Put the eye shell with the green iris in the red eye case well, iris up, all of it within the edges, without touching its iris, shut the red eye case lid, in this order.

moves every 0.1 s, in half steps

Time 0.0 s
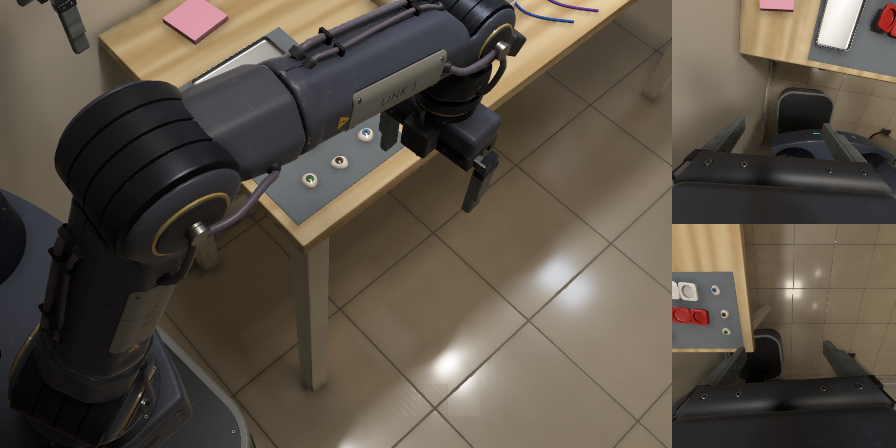C560 R527667363500600500572500431110e469592312 L409667421500600500572500431110e341590386

R499498499 L499500499500500500460
L524508490500502500460
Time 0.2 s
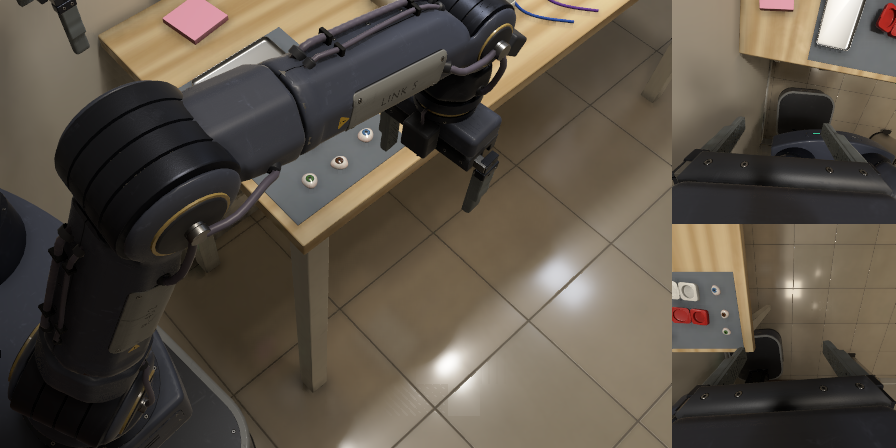C560 R527667363500600500572500431110e469592312 L410667420500600500572500431110e341590386

L563520475500504500460
L587528467500506500500
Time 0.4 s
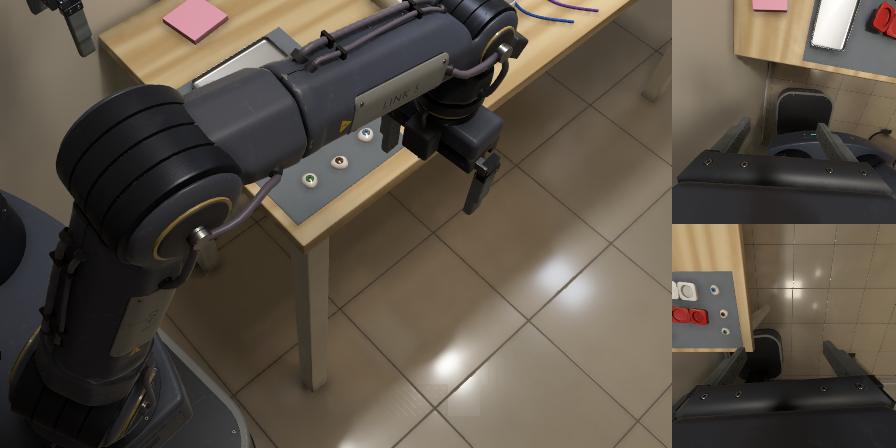C560 R527667362500600500572500431110e469592312 L412668419499600500572501430094e342590390

L496498504501498499460
L496498501501498499460
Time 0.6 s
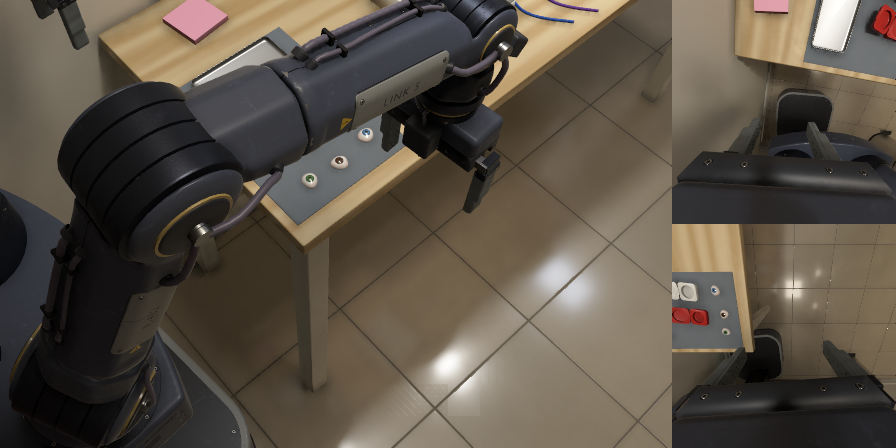C560 R527667363500600500572500431110e469592312 L412668420500600501572501431058e342590389

L497498500500500500472
hold
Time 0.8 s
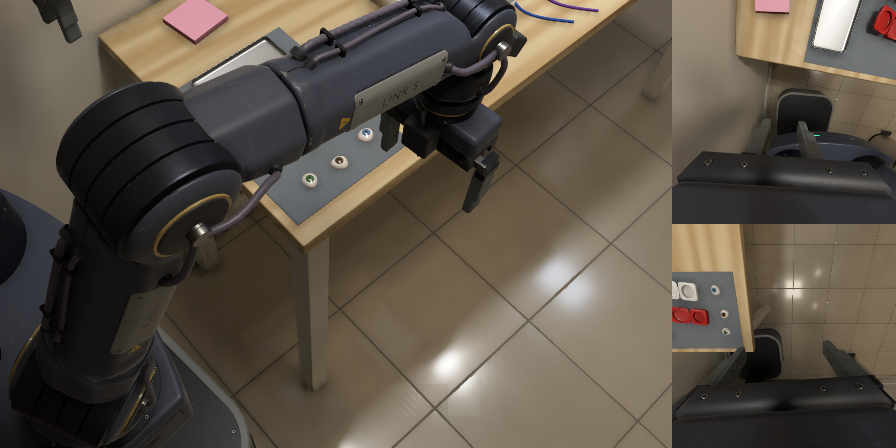C560 R527667363500600500572500431110e469592312 L412668420500600501572501431038e342590389

L497500500
hold
hold
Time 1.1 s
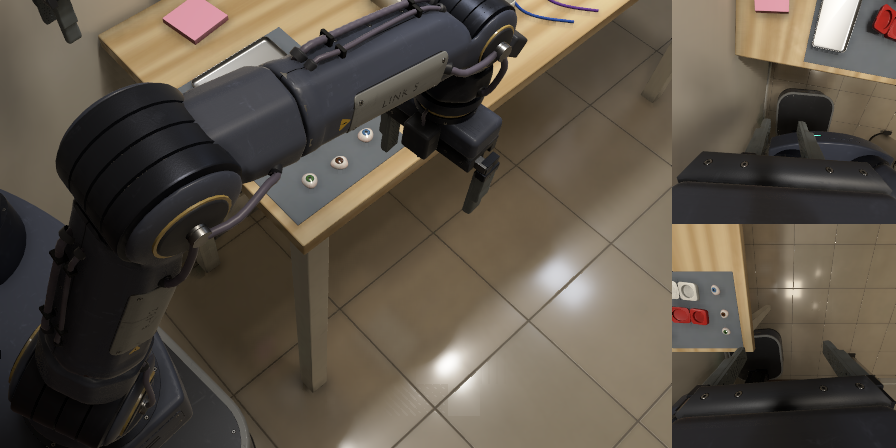C560 R527667362500600500572500431110e469592312 L412668419499600501572501431038e342590389

Le503498491
hold
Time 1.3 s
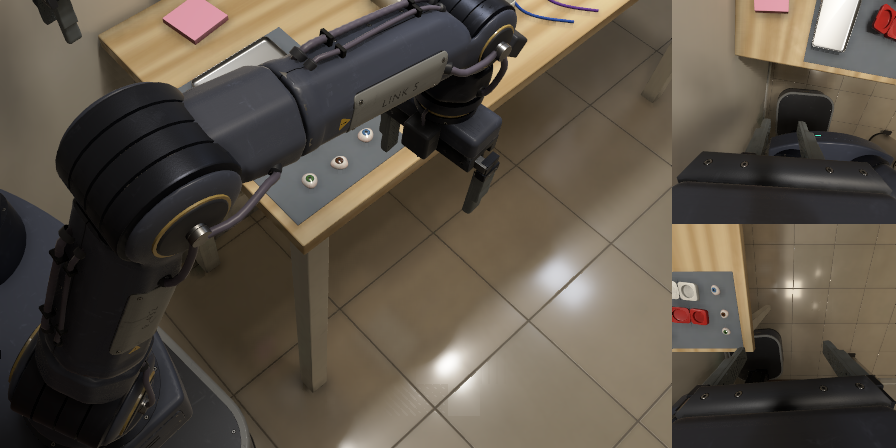C560 R527667363500600500572500431110e469592312 L412668420500600500572501431038e343590389

R497498500 Le505496489
hold
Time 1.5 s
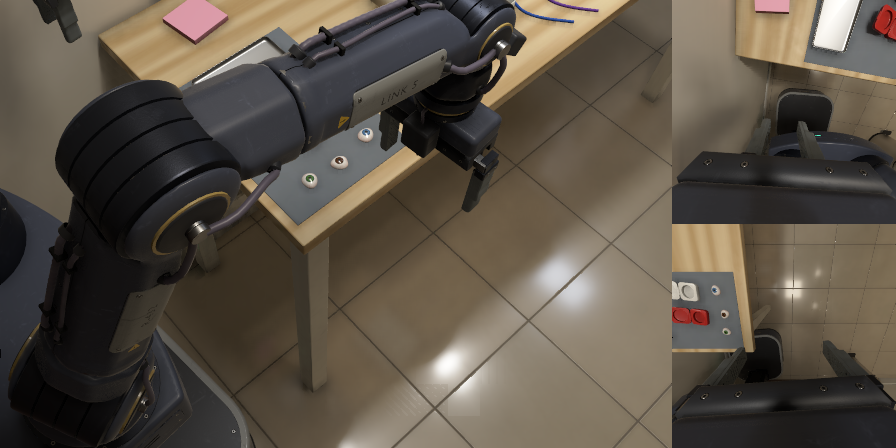C560 R527667363500600500572500431110e469592312 L412668420500600500572501431038e343590388

Le507496484
hold
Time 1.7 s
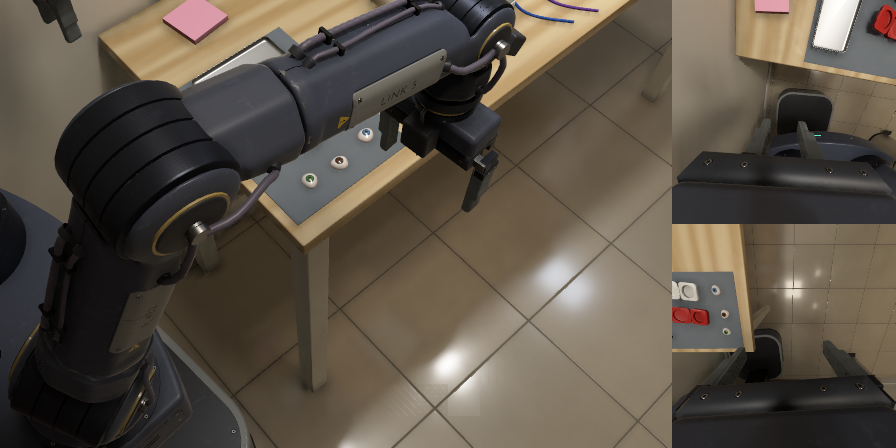C560 R527667363500600500572500431110e469592312 L412668420500600500572501431038e344590386

hold
hold
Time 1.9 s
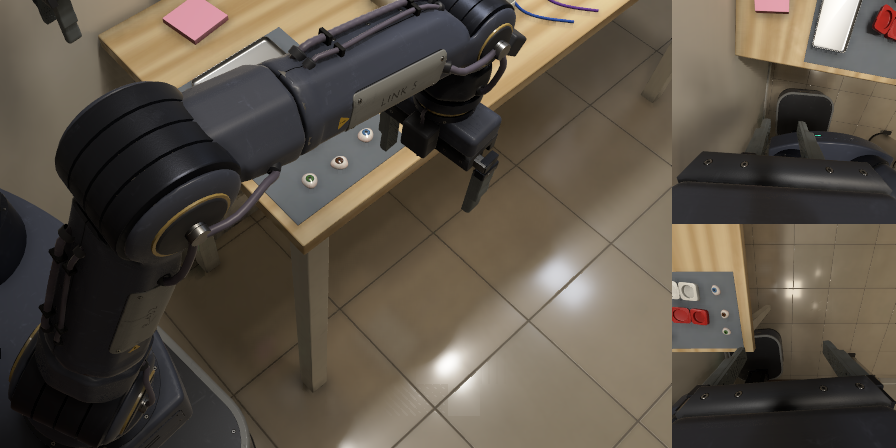C560 R527667363500600500572500431110e469593312 L412668420500600501572501431038e344589386

hold
R471522522500504500460
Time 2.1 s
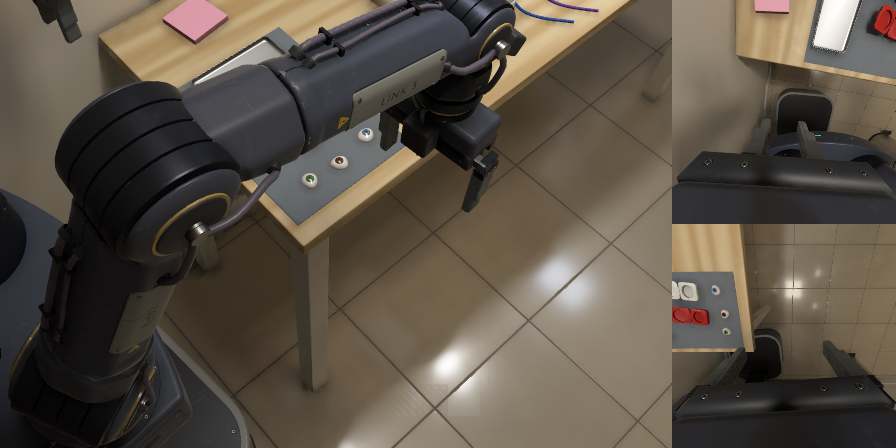C560 R526667363500600500572500430110e469593312 L412668420500600500572501431038e344589386

R441544544500510500460
R430552552500512500460
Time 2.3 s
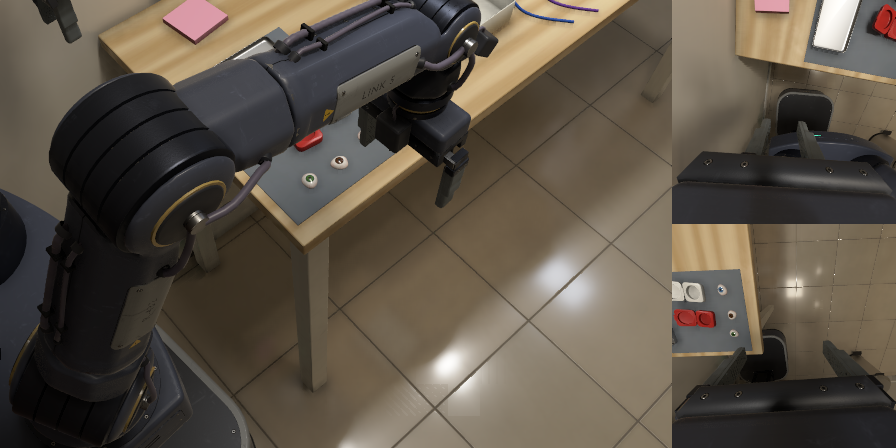C560 R519673369500600500569500428110e468592314 L412668420500600500572501431038e344589386

R432554551500512500500
R435552551501512499500
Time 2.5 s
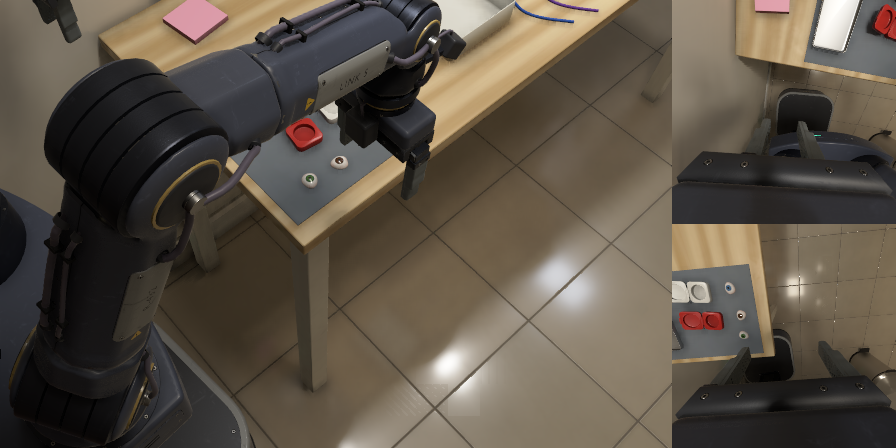C560 R512679375500600499566500424090e467592317 L412668420500600500572501431038e344589386

R433554552501512499460
R432556551501510501460
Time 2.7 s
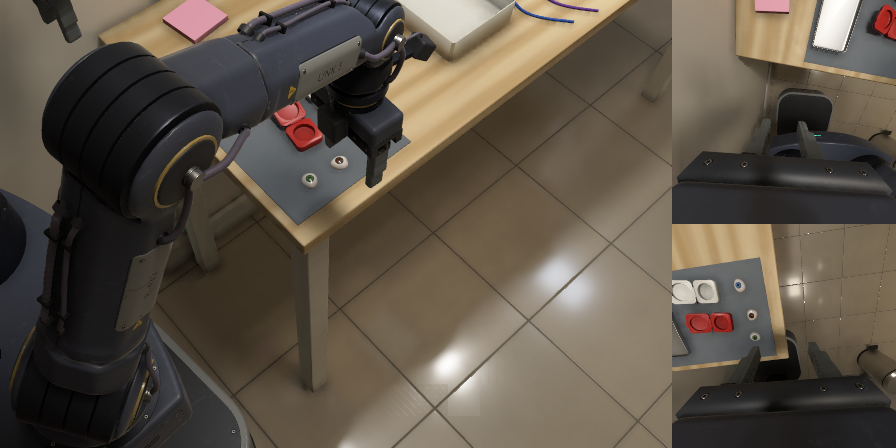C560 R504686380500600500562499422061e465592320 L412668420500600500572501431038e344589386

R436558549501510501469
R448558539500510500500
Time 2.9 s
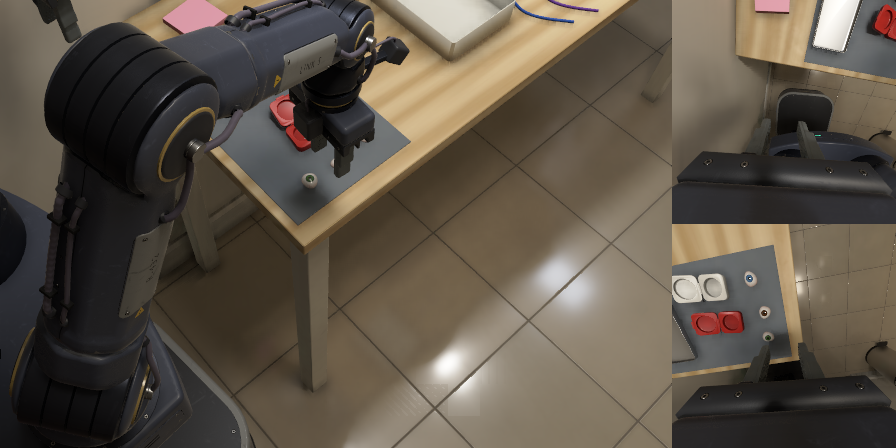C560 R497692386500600500559500419037e464593326 L412668420500600500572501431038e344589386

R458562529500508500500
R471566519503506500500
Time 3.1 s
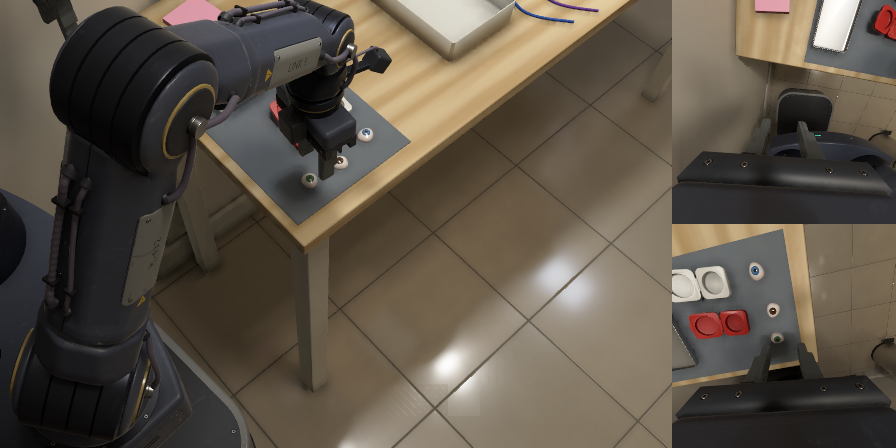C560 R494698388500600499557499418038e464595331 L412668420500600500572501431038e344589386

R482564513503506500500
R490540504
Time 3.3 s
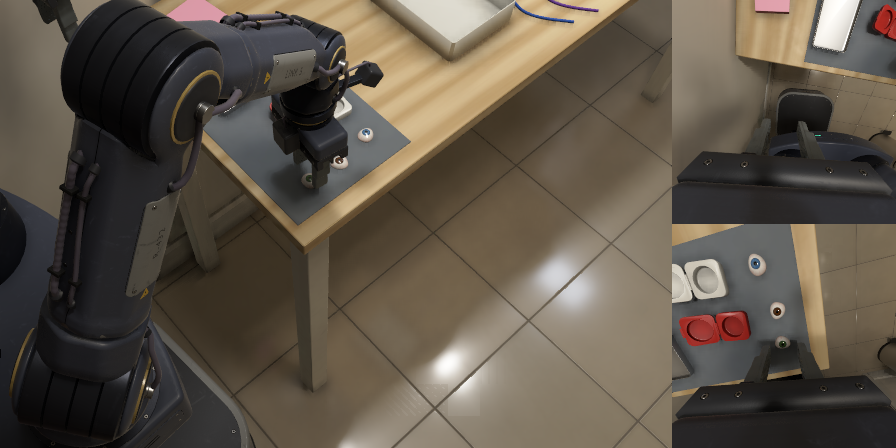C560 R492706390500600500555500416038e464597336 L412668420500600500572501431038e344589386

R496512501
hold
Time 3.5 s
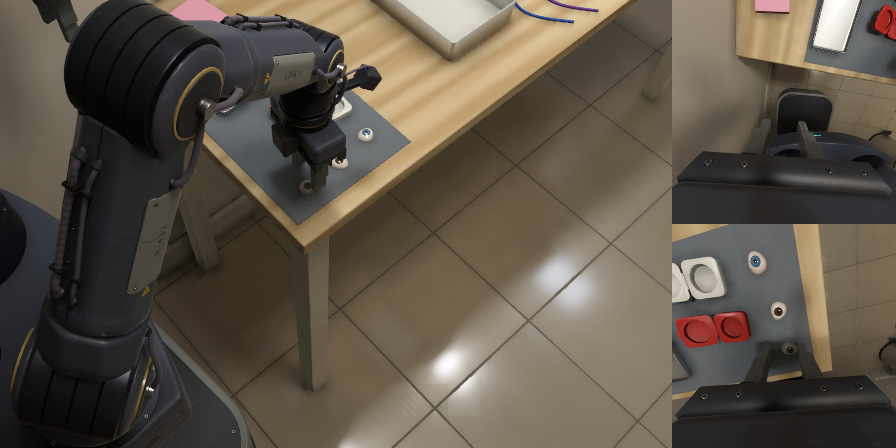C560 R492707390500600500555500416038e464597337 L412668420500600500572501431038e344589386

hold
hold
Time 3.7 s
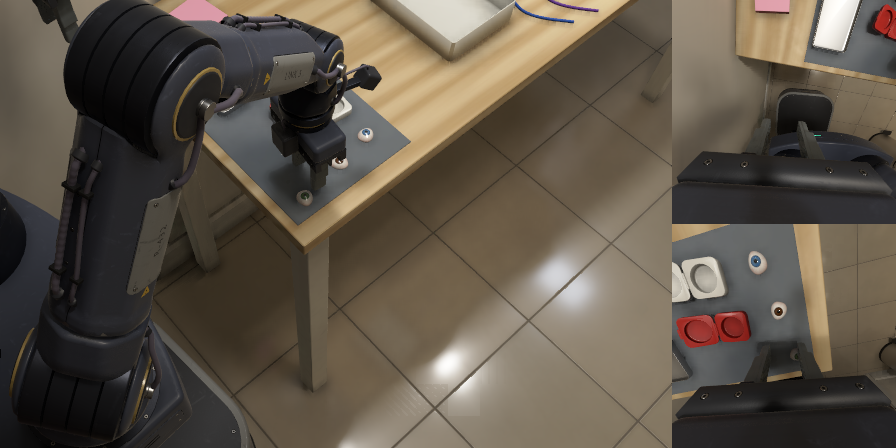C560 R492707390500600500555500416038e464597337 L412668420500600500572501431038e344589386

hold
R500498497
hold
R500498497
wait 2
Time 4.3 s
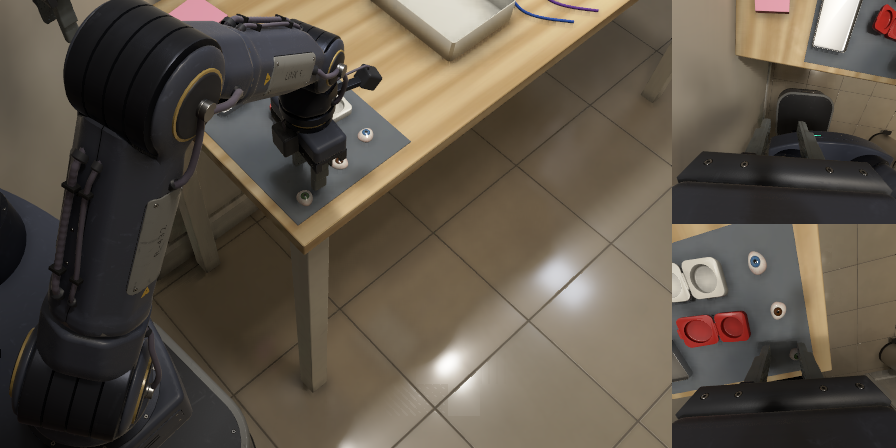C560 R492707390500600500555500416038e464597336 L412668420500600500572501431038e344589386

R492502470
R489506448499500501497
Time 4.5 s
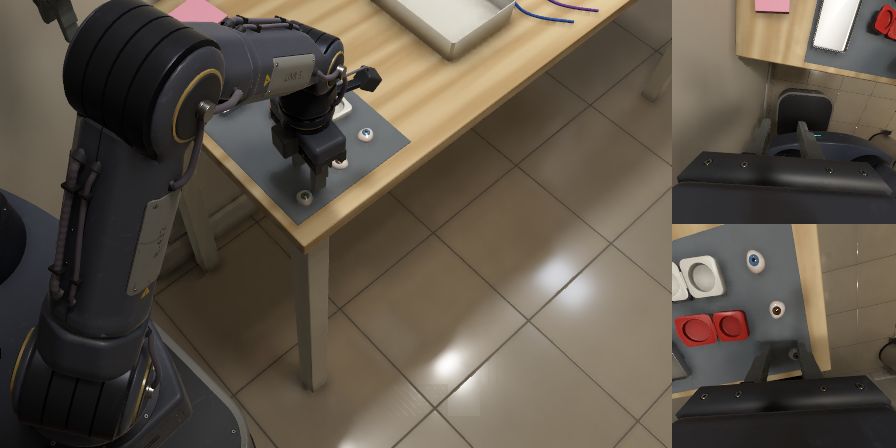C560 R491707388500600500555500416038e464596335 L412668420500600500572501431038e344589386

R492514459
R497524486
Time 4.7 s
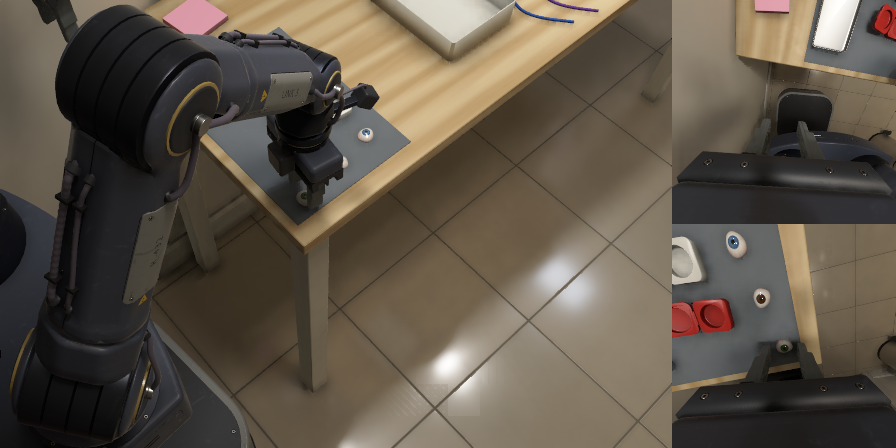C560 R491708383500600500555500416038e464596332 L412668420500600500572501431038e344589386

R497522497
R499512501501500499497
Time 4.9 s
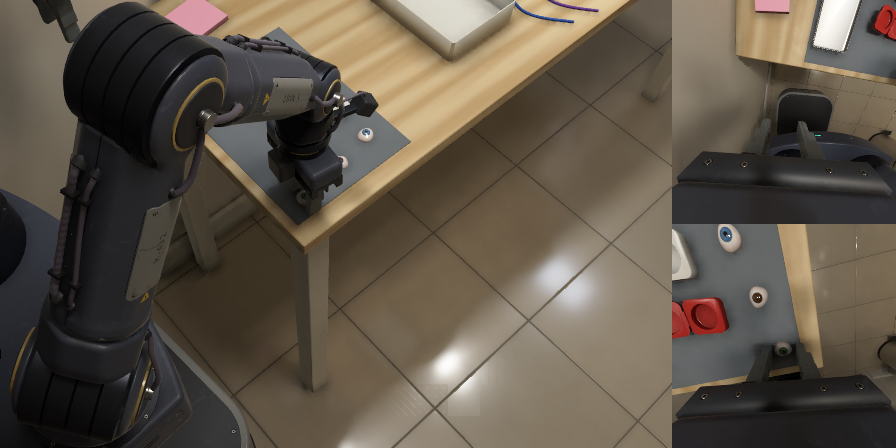C560 R490711383499600500555500416035e465596334 L412668420500600500572501431038e344589386

R499506499
hold
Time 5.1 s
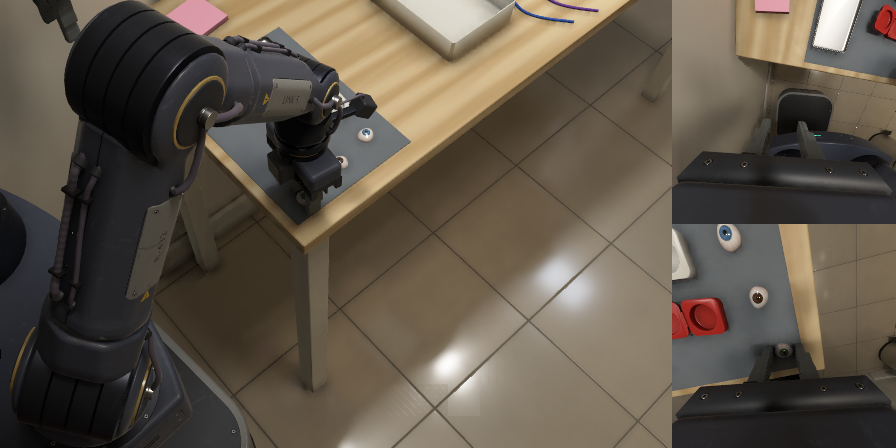C560 R490712383500600500555500416032e465597335 L412668420500600500572501431038e344589386

hold
R499500499500500500497
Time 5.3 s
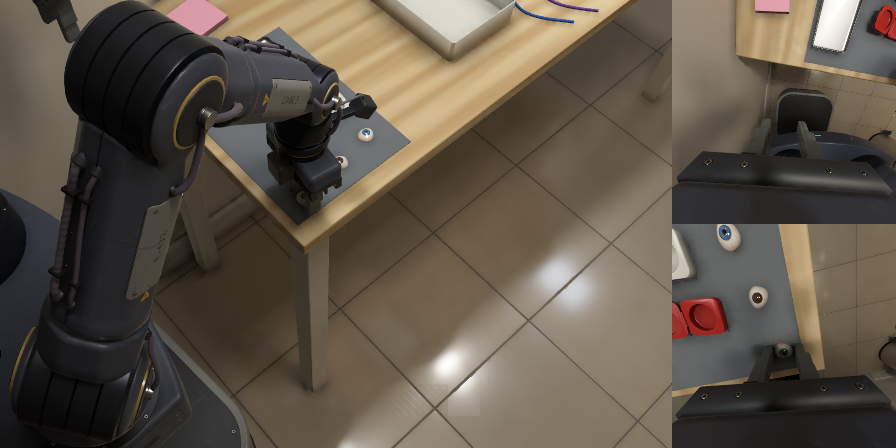C560 R490712383500600500555500416031e465597335 L412668420500600500572501431038e344589386

hold
R499500499500500500497
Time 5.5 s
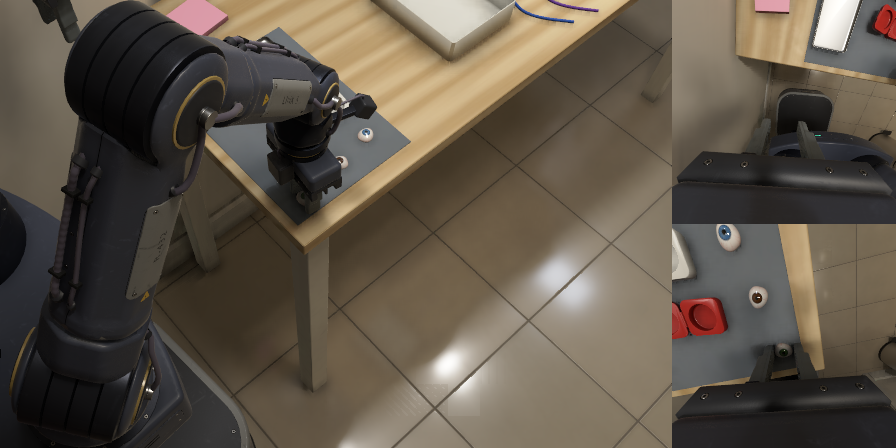C560 R490712383500600500555500416029e465597335 L412668420500600500572501431038e344589386

hold
R499500499500500500497
hold
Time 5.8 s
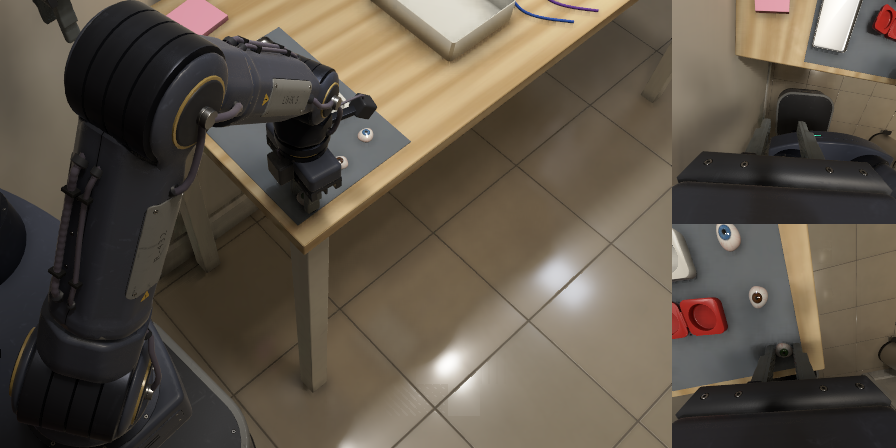C560 R490712383500600500555500416025e465597335 L412668420500600500572501431038e344589386

hold
hold
R499474499
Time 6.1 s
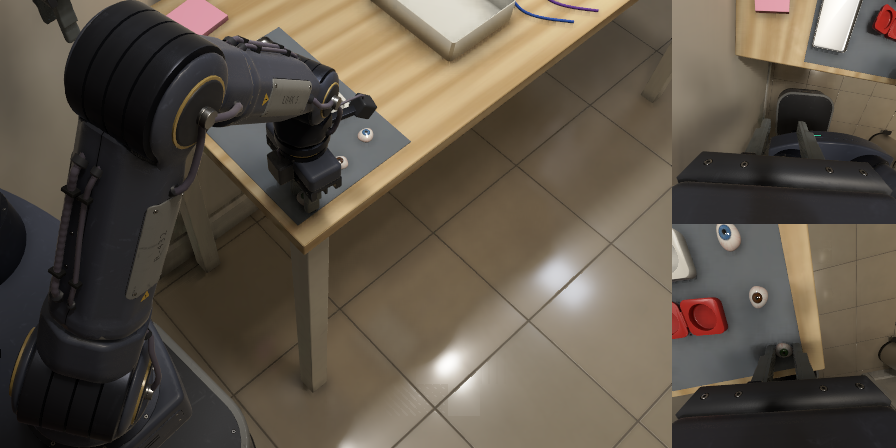C560 R490712383500600500555500416025e465597335 L412668420500600500572501431038e344589386

R500452503
R500452517
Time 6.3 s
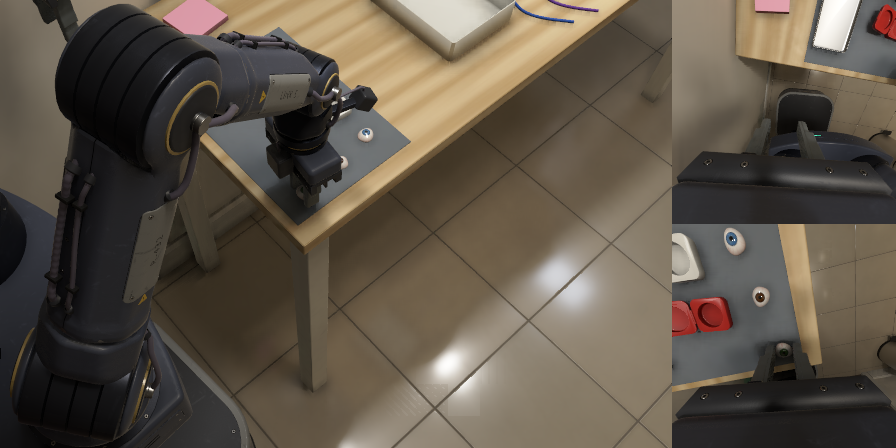C560 R490707383500600500555500416025e464595332 L412668420500600500572501431038e344589386

R499468535
R497484561
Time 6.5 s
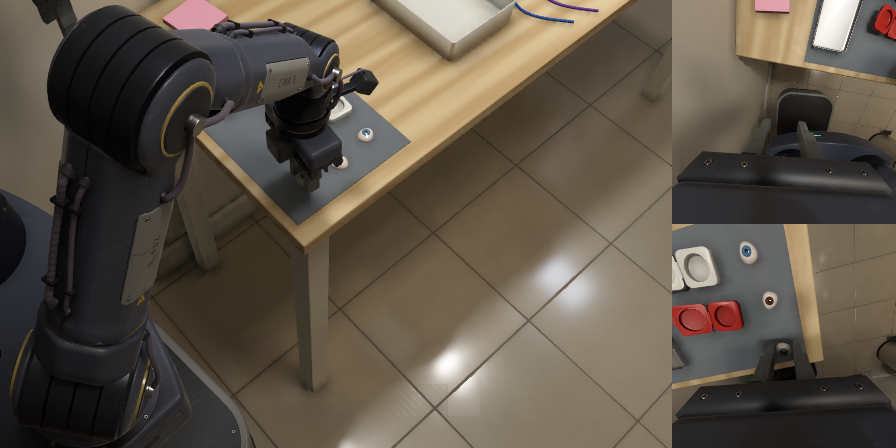C560 R490703387500600500555500417025e463595332 L412668420500600500572501431038e344589386

R497494581
R499500588
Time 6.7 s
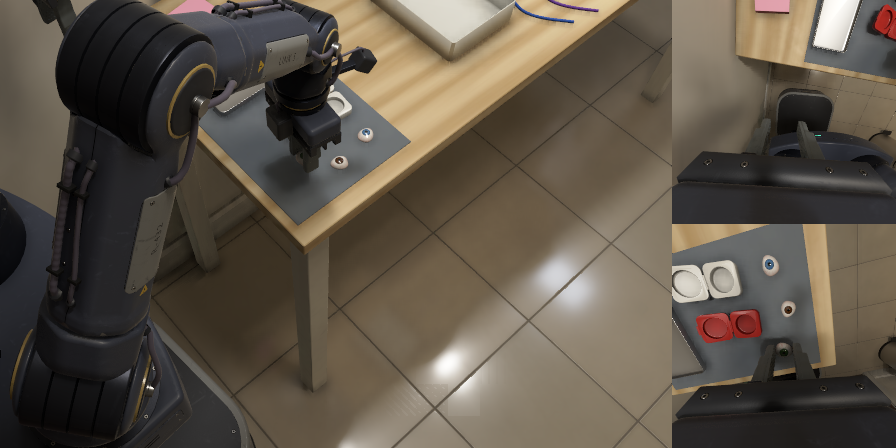C560 R490703396500600500555500416025e463598339 L412668420500600500572501431038e344589386

R497504584
R497516558e495528554
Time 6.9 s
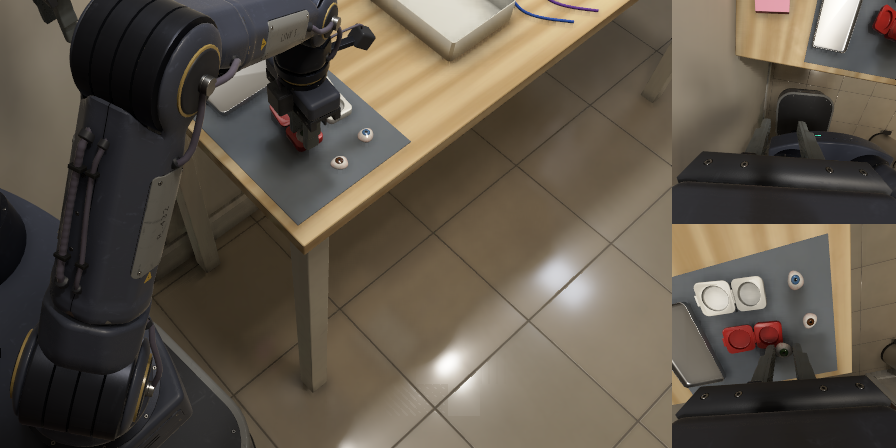C560 R490703403500600499555500417025e463601346 L412668420500600500572501431038e344589386

R498526534
R499518513
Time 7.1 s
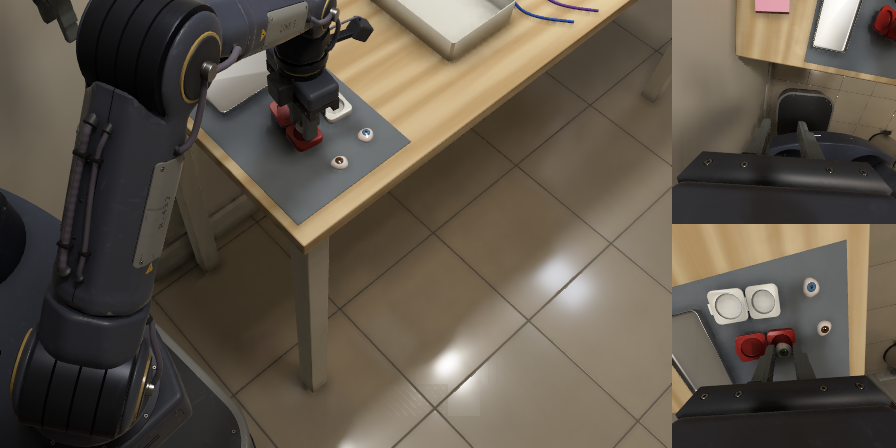C560 R489706410500600499555499417025e462604350 L412668420500600500572501431038e344589386

hold
hold
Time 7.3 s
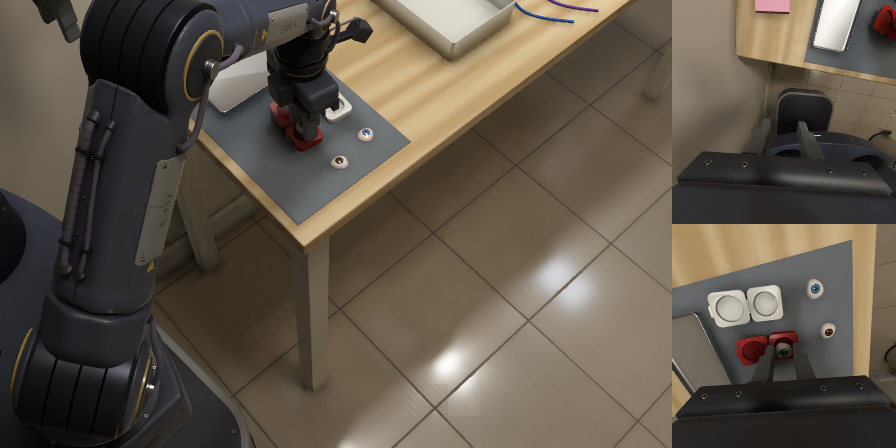C560 R489707410500600500555500416025e462604351 L412668420500600500572501431038e344589386

hold
hold
R501506499
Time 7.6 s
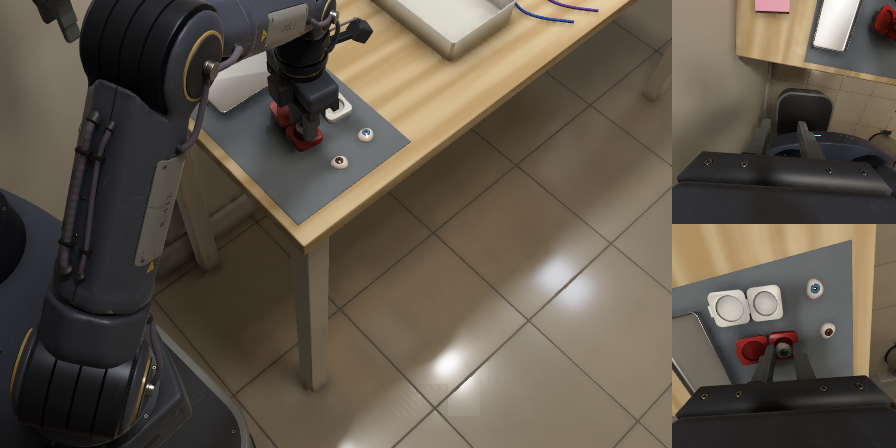C560 R490707410500600500555500416025e462604351 L412668420500600500572501431038e344589386

R501512499
R500512497
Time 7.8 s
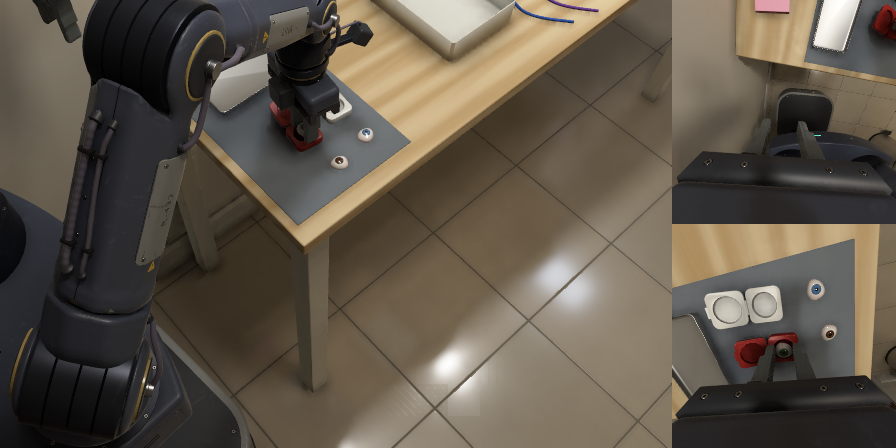C560 R490708410500600500555500416025e463605351 L412668420500600500572501431038e344589386

R499506499500500500505
hold
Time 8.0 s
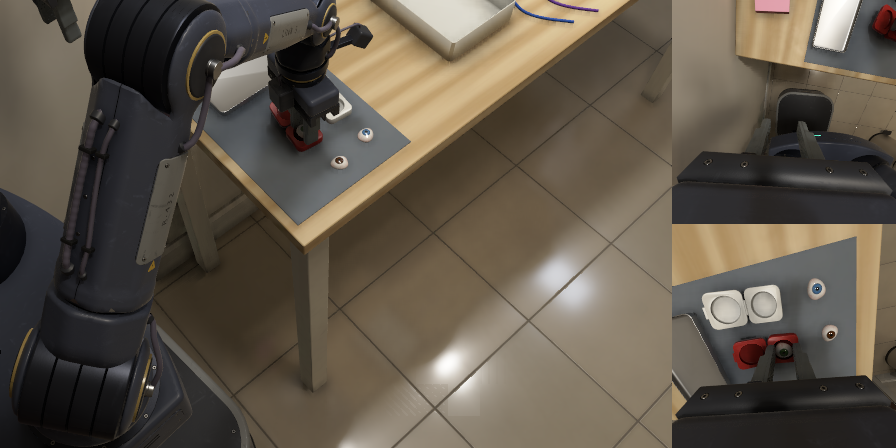C560 R490709410500600500555500417025e463605352 L412668420500600500572501431038e344589386

hold
hold
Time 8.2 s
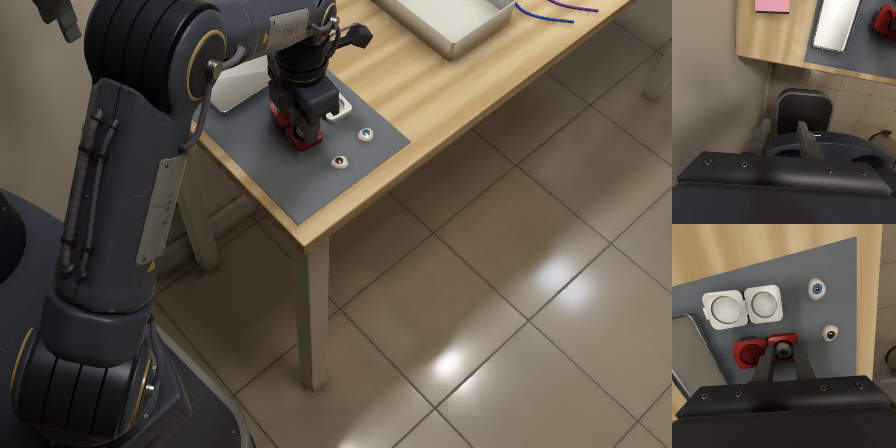C560 R490709410500600500555500417029e463605352 L412668420500600500572501431038e344589386

hold
hold
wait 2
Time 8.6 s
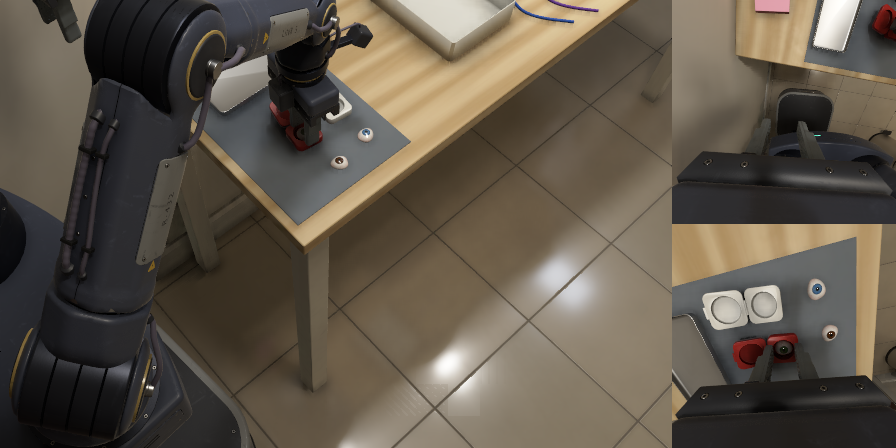C560 R490709410500600500555500416030e463605352 L412668420500600500572501431038e344589386

R499482499487500490500
R496464501473500482500
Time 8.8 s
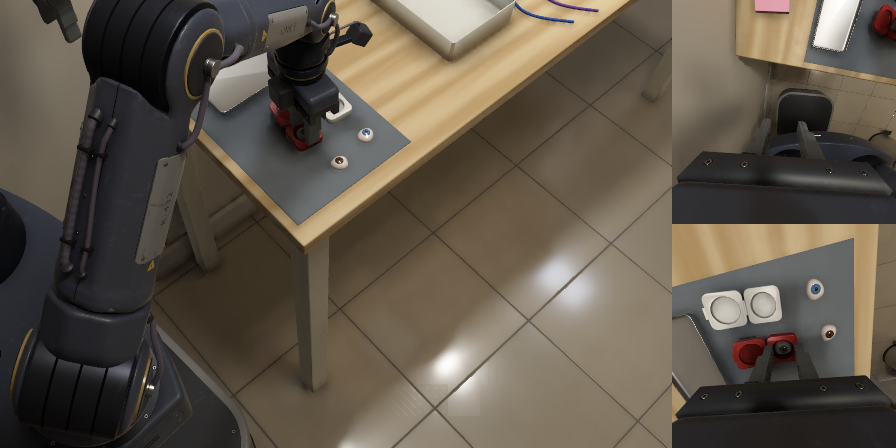C560 R490708410503600496555495417030e461605353 L412668420500600500572501431038e344589386

R486460514468500478500
R481468529468500478500
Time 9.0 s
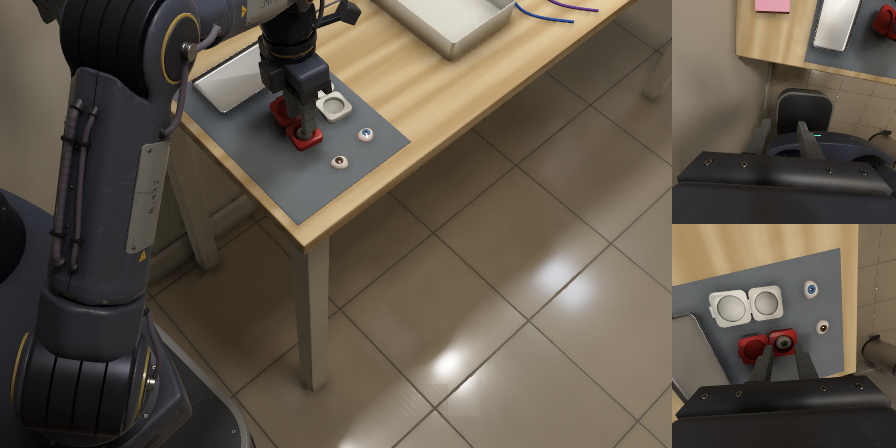C560 R489703411511598484554481418030e455607358 L412668420500600500572501431038e344589386

R474478539467500479500
R471490542467500479500
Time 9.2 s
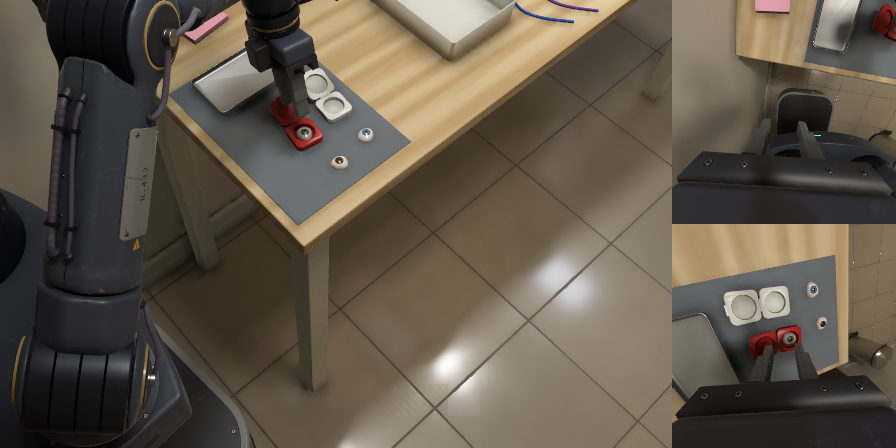C560 R486701416518594472552467421030e450613365 L412668420500600500572501431038e344589386

R471502539466500478500
R479510530470500479500
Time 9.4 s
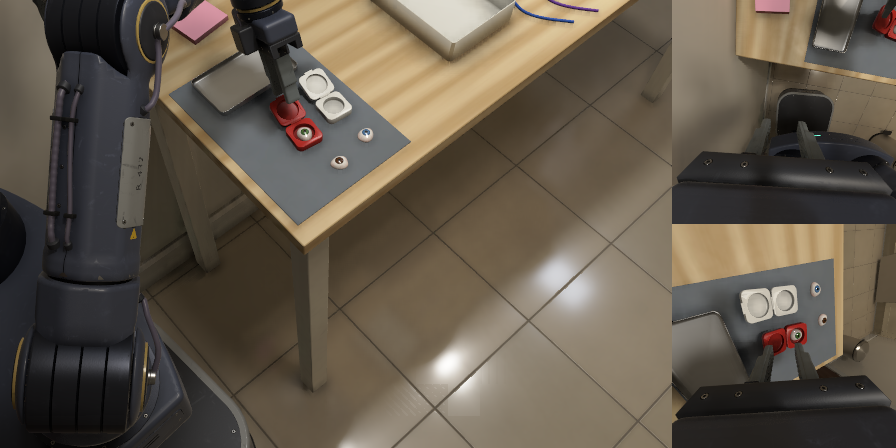C560 R483701421526588460548453426030e445622373 L412668420500600500572501431038e344589386

R488510516481500488500
hold
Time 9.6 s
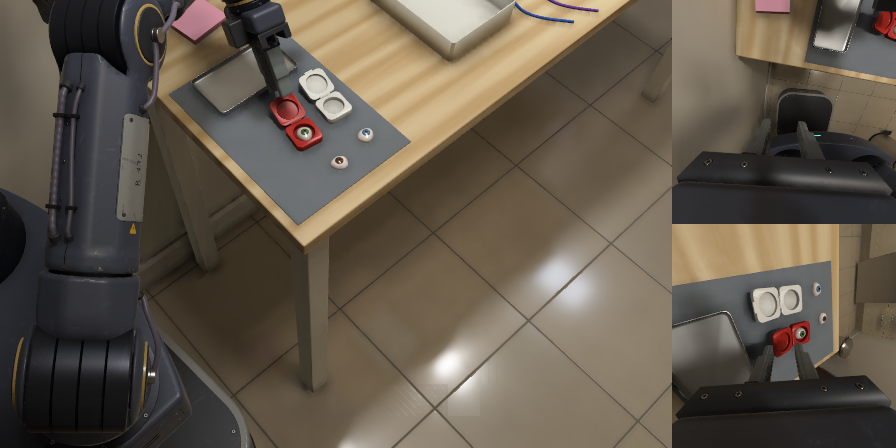C560 R481702423531583454546444431030e443629378 L412668420500600500572501431038e344589386

hold
hold
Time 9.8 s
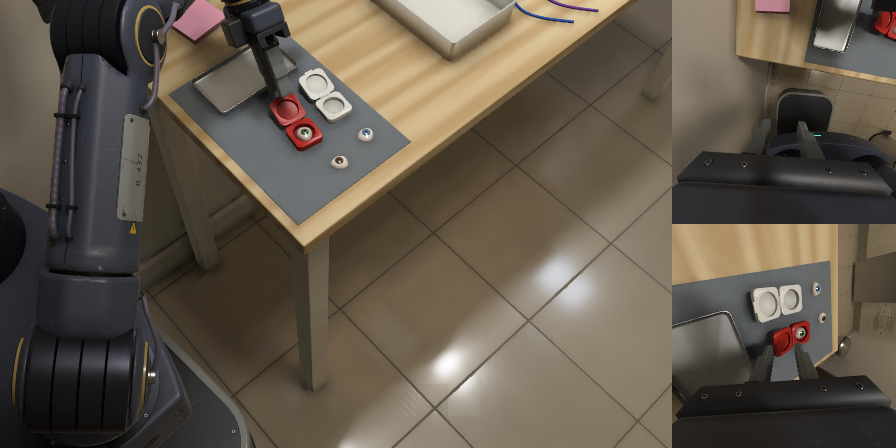C560 R481702423531583453545444431030e443629378 L412668420500600500572501431038e344589386

R501512499
R503526497
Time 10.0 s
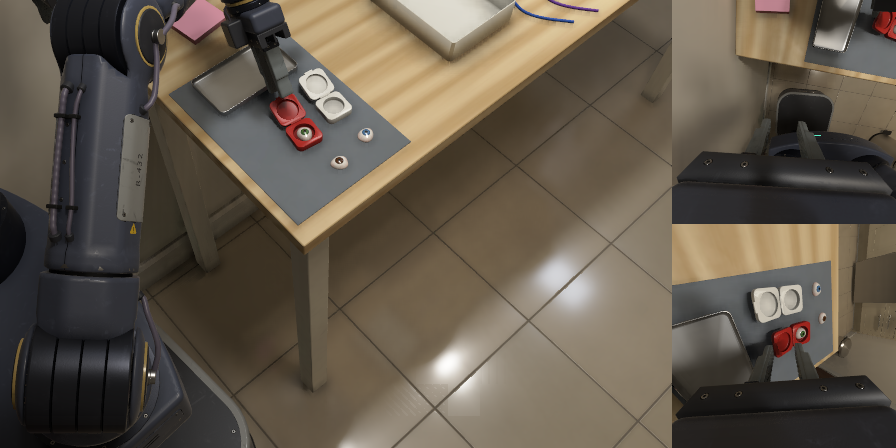C560 R481703423531583453546444431030e443630378 L412668420500600500572501431038e344589386

R504526493
R504516490
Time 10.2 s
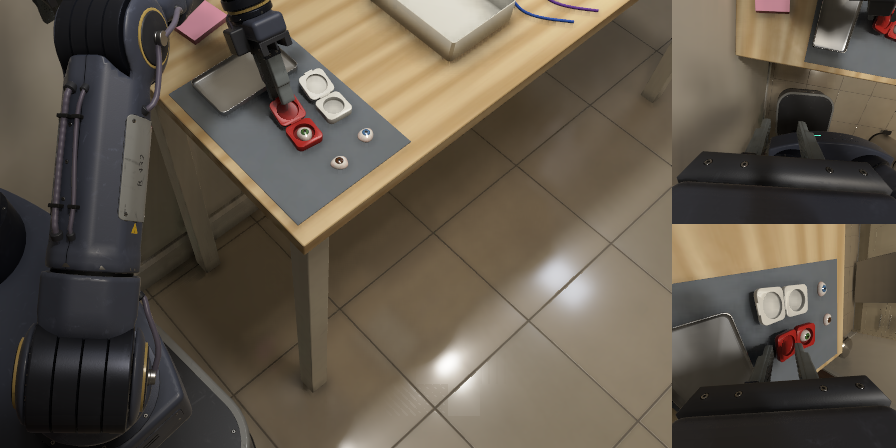C560 R482706422531583453546444431030e444631379 L412668420500600500572500431038e344589386

R504504490
R504494490
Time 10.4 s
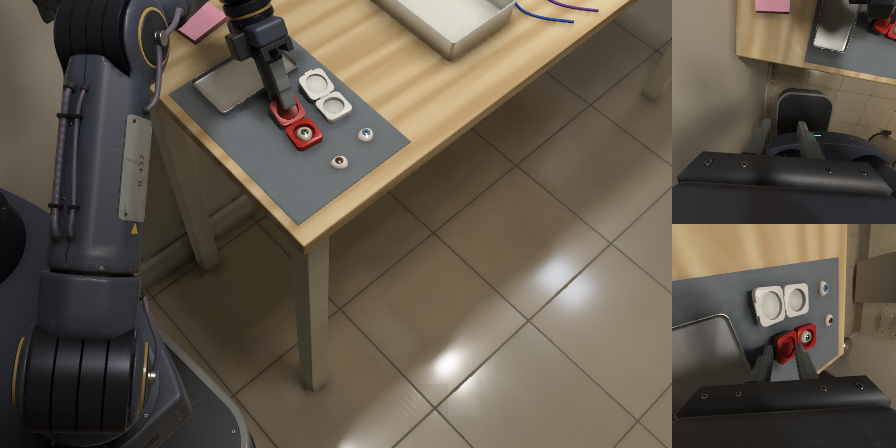C560 R482707422531583453546444431030e444630378 L412668420500600500572500431038e344589386

R503484491
R503478491
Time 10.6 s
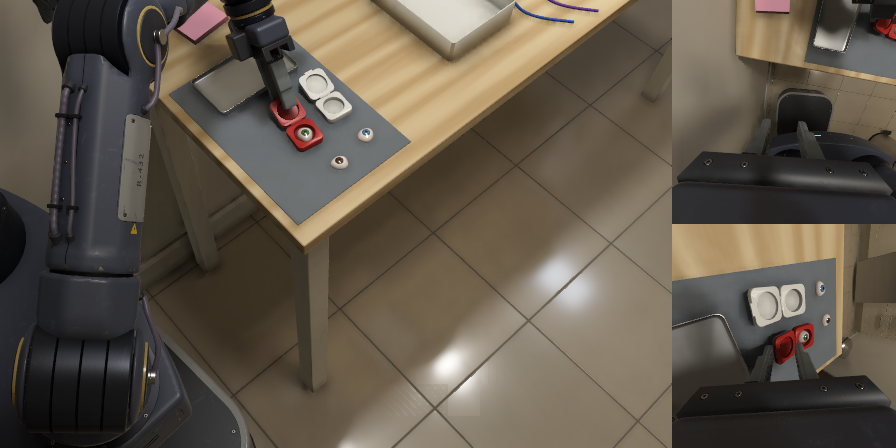C560 R482706421531583453546444431030e444629378 L412668420500600500572500431038e344589386

R505474491
R508474489
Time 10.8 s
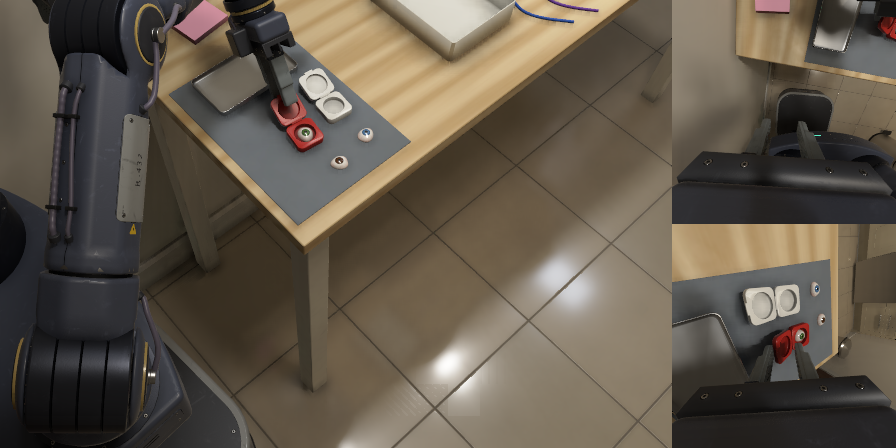C560 R483703420531583454546444431030e444627377 L412668420500600500572500431038e344589386

R510476484
R511476480
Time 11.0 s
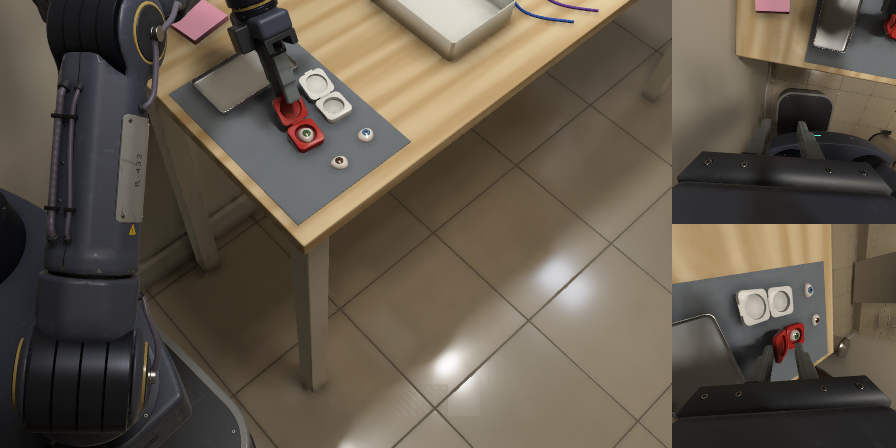C560 R484701419531583454546444431030e444625375 L412668420500600500572500431038e344589386

R512480476
R516484471
